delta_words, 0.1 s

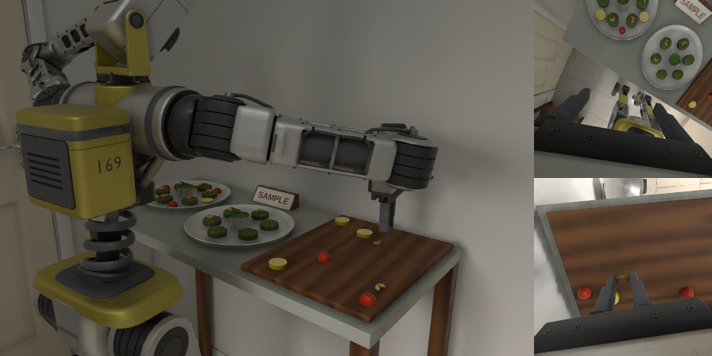R 281 389 980, 1 100 0, -53 1 -85, 25. L -339 131 1090, 6 99 14, 92 0 -39, 110. Base. Camera 462, 0 27 96, 100 0 0

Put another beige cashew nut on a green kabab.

R left 51 down 1 away 13 ccw 2 close 2 L right 0
